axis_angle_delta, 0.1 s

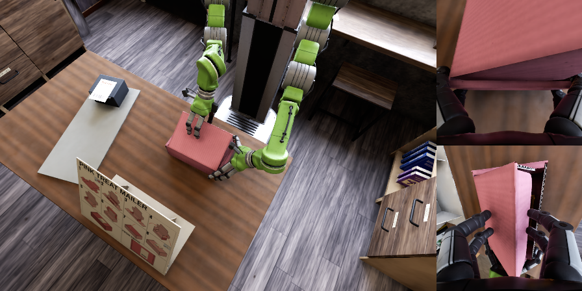R 533 -30 126, 37 -1 -93, -93 2 -37, 60, tips 18 -38 146, 18 38 147, -18 39 147, -18 -38 147. L 564 98 39, -1 -68 -74, -100 1 0, 126, tips 19 97 130, 18 -99 131, -18 -83 140, -18 86 139. Base. Camera 913 230 880, -42 -19 -89, -47 88 3

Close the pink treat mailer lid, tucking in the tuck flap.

right position: 0.1 0.0 -0.6; rotation: -0.04 1.00 0.00 1.6; gripper: 5.8; thumb: 0.0 0.0 0.0; index: 0.0 -0.2 -0.1; middle: 0.0 -0.4 0.0; ring: 0.0 0.0 -0.1
left position: -0.1 0.0 -0.3; rotation: -0.35 0.46 -0.81 0.5; thumb: 0.0 -0.2 0.1; index: 0.0 0.3 0.2; middle: 0.0 1.3 0.5; ring: 0.0 -1.1 0.5
base: 0.0 0.0 0.0
